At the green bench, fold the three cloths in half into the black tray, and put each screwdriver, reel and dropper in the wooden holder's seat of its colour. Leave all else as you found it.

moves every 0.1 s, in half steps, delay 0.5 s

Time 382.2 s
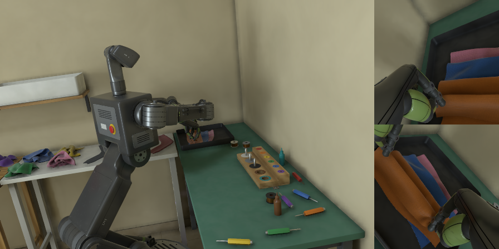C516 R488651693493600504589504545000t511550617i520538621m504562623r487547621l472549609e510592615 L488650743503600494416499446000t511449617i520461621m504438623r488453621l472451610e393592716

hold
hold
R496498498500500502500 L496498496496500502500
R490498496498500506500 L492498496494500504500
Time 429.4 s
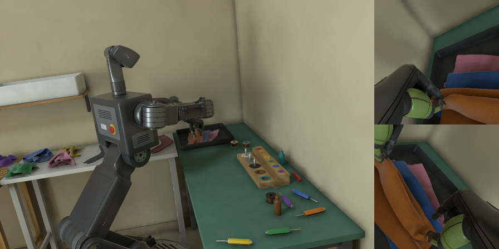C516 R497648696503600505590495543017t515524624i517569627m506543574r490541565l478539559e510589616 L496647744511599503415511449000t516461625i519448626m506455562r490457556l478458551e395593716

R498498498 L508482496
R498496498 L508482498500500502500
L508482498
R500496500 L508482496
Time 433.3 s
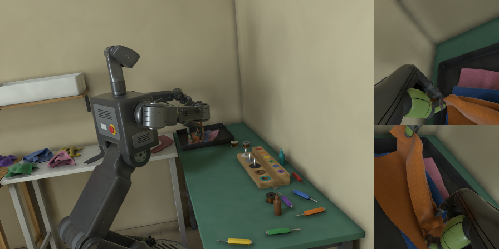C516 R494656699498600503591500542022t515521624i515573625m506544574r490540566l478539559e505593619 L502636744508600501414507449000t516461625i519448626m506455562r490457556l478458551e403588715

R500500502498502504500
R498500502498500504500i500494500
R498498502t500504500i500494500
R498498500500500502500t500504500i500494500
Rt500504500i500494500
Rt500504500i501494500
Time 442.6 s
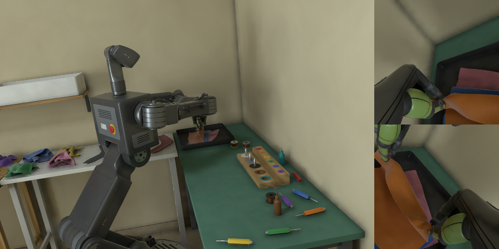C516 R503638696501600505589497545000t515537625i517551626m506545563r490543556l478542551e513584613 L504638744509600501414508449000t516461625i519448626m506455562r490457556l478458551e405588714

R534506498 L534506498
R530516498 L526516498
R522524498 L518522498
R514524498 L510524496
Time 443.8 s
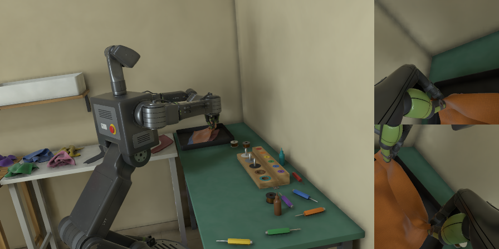C516 R521639697502600505589496545000t515537625i517551626m506545563r490543556l478542551e518583609 L523639745510600501414509449000t516461625i519448626m506455562r490457556l478458551e426588705

R494504496 L494500496
R492508496498500500500 L488506496
R488508496 L484508496
R482510496 L478508498
R480510496 L476506496
R478508496 L474506496
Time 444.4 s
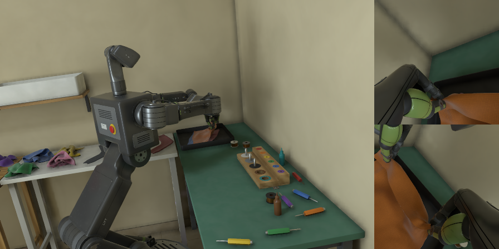C516 R521639697502600505589496545000t515537625i517551626m506545563r490543556l478542551e518583609 L523639745510600501414509449000t516461625i519448626m506455562r490457556l478458551e426588705

R476506496 L474504496
R474506496 L474504496
R474506496 L474506496
R478506496 L476506496
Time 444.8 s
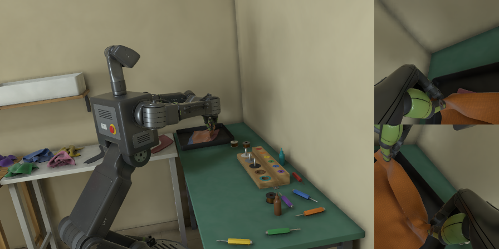C516 R518642696501600504589497545000t515537625i517551626m506545563r490543556l478542551e517584610 L520641745510600501414509449000t516461625i519448626m506455562r490457556l478458551e422590707

R482504496 L480504494
R488502496 L486502494
R492500496 L492500498
L496498498
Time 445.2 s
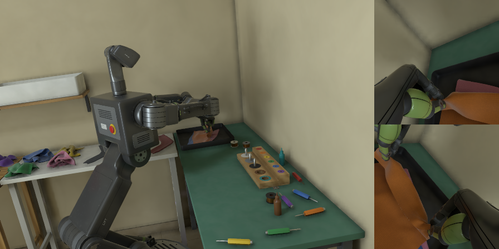C516 R513644696502600504589497545000t515537625i517551626m506545563r490543556l478542551e515586611 L514643744510600501414509449000t516461625i519448626m506455562r490457556l478458551e416591710

R498498498
hold
hold
hold
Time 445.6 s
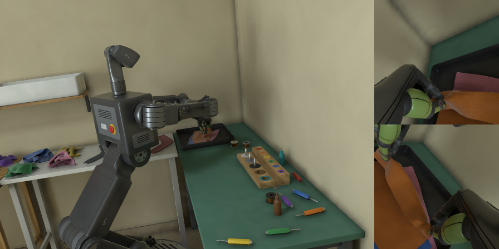C516 R509645696502600504589497545000t515537625i517551626m506545563r490543556l478542551e514587612 L510645744510600501414509449000t516461625i519448626m506455562r490457556l478458551e411591712

hold
R504496498 L504496496502498500500
R510496498502498498500 L510494496
R518494498 L520492498502496498500
R524494498502498498500 L526490498502492496500
R530492498504498496500e508506492 L534490498504490496500
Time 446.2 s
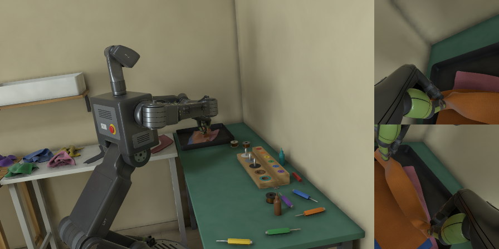C516 R508645696502600504589497545000t515537625i517551626m506545563r490543556l478542551e514587612 L509645744510600501414509449000t516461625i519448626m506455562r490457556l478458551e411592712

R534492498 L538492500504492496500
R534496498 L540492498502494496500
R534498500502500498500 L540494498502496498500
R530504500 L538500498
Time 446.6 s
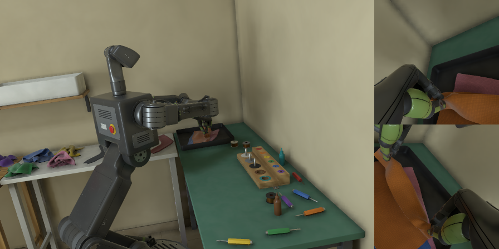C516 R510645696502600504589496546000t515537625i517551626m506545563r490543556l478542551e515586612 L512644744510599502415510448000t516461625i519448626m506455562r490457556l478458551e413591711

R526508498 L534506498
R518514498 L522510498
R508516498 L510514498
R492514498 L494514498
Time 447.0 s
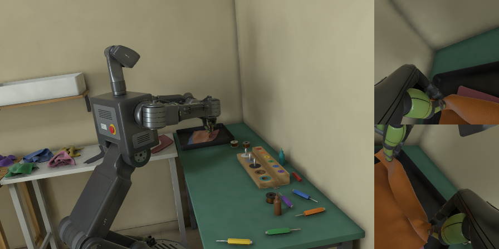C516 R518644696504600506588494547000t515537625i517551626m506545563r490543556l478542551e517587609 L520643745513599505419513443000t516461625i519448626m506455562r490457556l478458551e421591707

R480512498 L480508496
R470506496 L468502496
R464498496500500502500 L462498496500502500500
R460494496 L460496496498504502500
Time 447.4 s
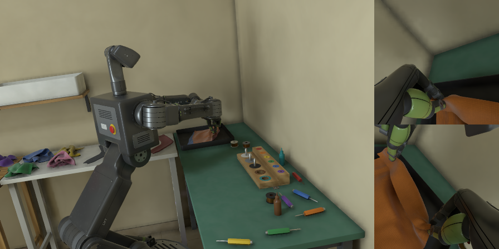C516 R523646697505600507588493546000t515537625i517551626m506545563r490543556l478542551e518587608 L528645745513599505419513442000t516461625i519448626m506455562r490457556l478458551e431591701

R460492496498502502500 L458496496498504502500
R462492496498502504500 L462494496498504502500
R468494496498502504500 L468494496498506504500
R478496496 L480496496
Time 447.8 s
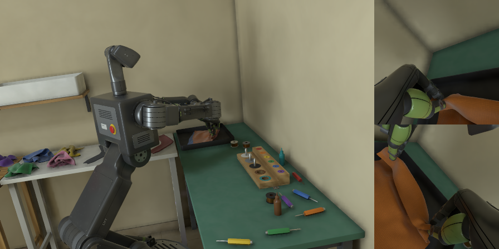C516 R520649696505600507588493546000t515537625i517551626m506545563r490543556l478542551e517589609 L524647745513599506419514442000t516461625i519448626m506455562r490457556l478458551e427593704

R488496496 L488496496
R494496496
hold
hold
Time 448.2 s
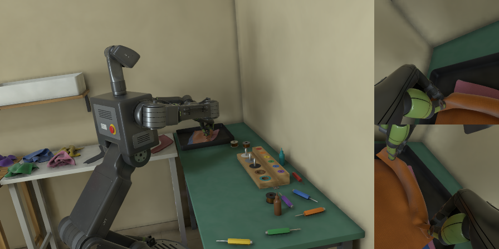C516 R511648696503600506589495546000t515537625i517551626m506545563r490543556l478542551e515589611 L516647745512599504418512444000t516461625i519448626m506455562r490457556l478458551e417593709

hold
hold
R500498498
hold
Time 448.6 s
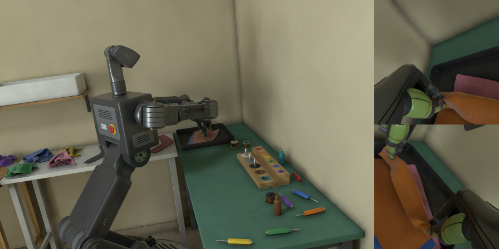C516 R508648696502600505589496545000t515537625i517551626m506545563r490543556l478542551e514589612 L513647744511599503417511446000t516461625i519448626m506455562r490457556l478458551e414592711

hold
hold
hold
R498496498500500502500 L498496498498502502500
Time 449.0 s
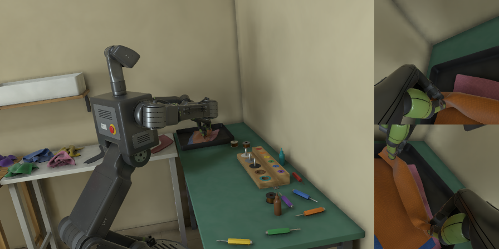C516 R508648696502600505589496545000t515537625i517551626m506545563r490543556l478542551e514589612 L513647744510599503417511446000t516461625i519448626m506455562r490457556l478458551e414592711

R496494498 L496494498
R494490496500500504500 L494488496498502502500
R490486496498502504500 L490486496498502504500
R488484496496502504500 L488486498496502506500
R484486498498500506500 L486486498494502508500
